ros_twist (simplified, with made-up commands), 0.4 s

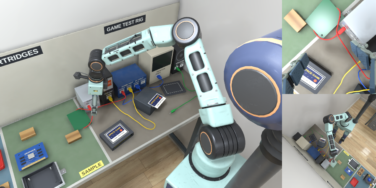R 594 103 146, 16 9 -98, 77 -64 7, 103. Base. Camera -37 451 965, 46 -50 -73, -71 -70 3

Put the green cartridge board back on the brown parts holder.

twist: {linear: {x: 0.118, y: 0.162, z: -0.044}, angular: {x: -0.20, y: -0.08, z: 1.08}}
gripper: {position: 0.125}
cmd_vel: {linear: {x: 0.000, y: 0.000}, angular: {z: 0.000}}
